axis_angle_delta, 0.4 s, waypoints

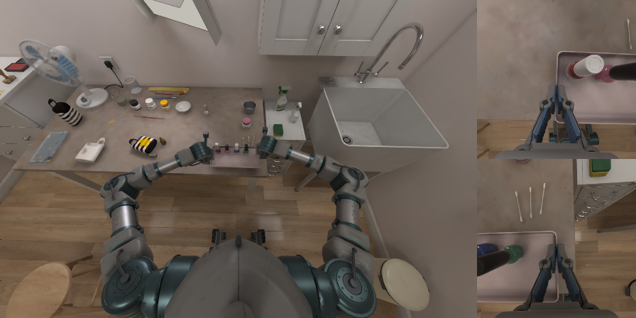R 590 -119 812, 42 1 -91, -3 -100 -2, 2. L 562 150 812, 43 -2 -90, -4 -100 1, 2. Base. Head 0 60. Camera 125 0 1554, 49 0 -87, 0 -100 0

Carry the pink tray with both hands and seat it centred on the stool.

right position: 0.1 -0.1 3.4; rotation: -0.40 0.70 0.59 0.8; gripper: 0.0
left position: 0.1 0.1 3.3; rotation: 0.62 0.74 -0.26 0.3; gripper: 0.0
base: 0.0 0.0 0.0
